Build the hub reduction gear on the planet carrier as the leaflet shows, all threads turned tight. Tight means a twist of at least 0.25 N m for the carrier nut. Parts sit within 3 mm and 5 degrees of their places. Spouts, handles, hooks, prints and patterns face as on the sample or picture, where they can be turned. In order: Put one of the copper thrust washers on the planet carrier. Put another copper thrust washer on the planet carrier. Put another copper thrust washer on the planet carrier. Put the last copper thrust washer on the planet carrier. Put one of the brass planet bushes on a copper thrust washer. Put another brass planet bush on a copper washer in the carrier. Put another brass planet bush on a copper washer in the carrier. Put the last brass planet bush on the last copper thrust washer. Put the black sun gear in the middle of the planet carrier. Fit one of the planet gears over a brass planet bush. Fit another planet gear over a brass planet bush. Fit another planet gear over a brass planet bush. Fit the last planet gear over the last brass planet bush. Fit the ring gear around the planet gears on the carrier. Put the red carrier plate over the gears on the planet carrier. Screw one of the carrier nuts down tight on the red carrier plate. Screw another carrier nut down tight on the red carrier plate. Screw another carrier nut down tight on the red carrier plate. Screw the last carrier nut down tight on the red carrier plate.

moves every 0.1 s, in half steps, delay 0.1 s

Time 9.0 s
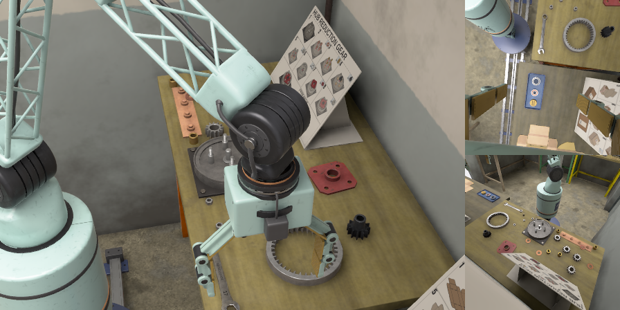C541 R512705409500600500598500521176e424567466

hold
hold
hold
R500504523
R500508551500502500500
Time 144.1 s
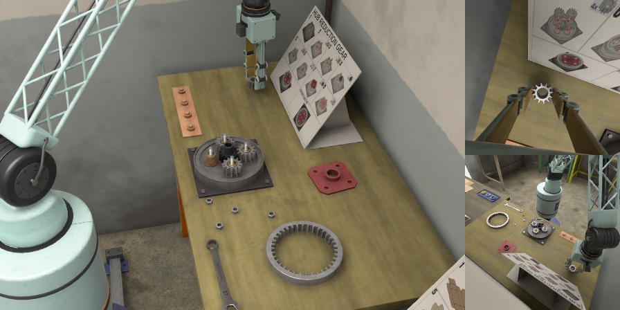C541 R516766664500600500541500409055e455613592

R487414460500502500500
R479434435500504500500
R471458415499504503500
R467478403497504503500
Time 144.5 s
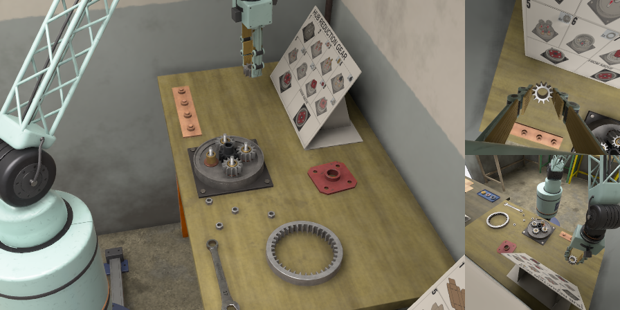C541 R512750653501600501539501408055e448600582

R466488400497506503500
R465496402496508501500
R466498401494510502500
R466498400494510502500
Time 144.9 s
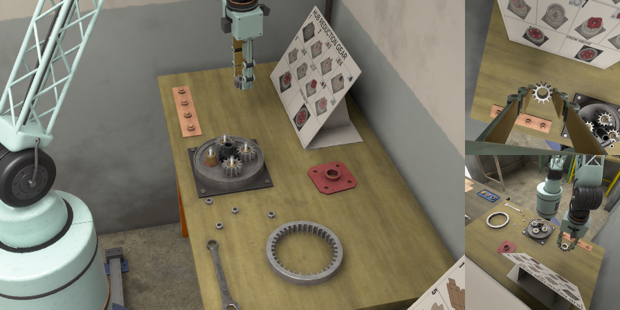C541 R505748632501600502534501406055e442588568

R466500400497510503500
R466500400497510503500
R466498400494508502500
R466498401494508502500
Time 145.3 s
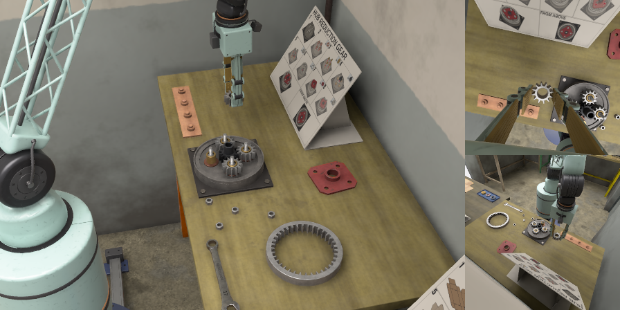C541 R497748610501600502527502404055e437579555

R466500401496508501500
R466500401496506501500
R466498400494504502500
R466498400494504502500
